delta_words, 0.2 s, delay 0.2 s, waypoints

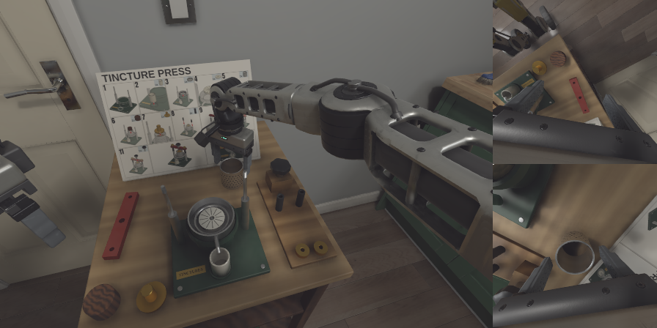R -41 450 483, 0 100 0, -87 0 50, 85. L -319 300 203, 0 100 0, -87 0 48, 107. Base. Camera 1317, 0 68 73, 100 0 0

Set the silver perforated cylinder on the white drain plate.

R down 10 tipaway 0 L right 0 cw 1 close 1 B499500500
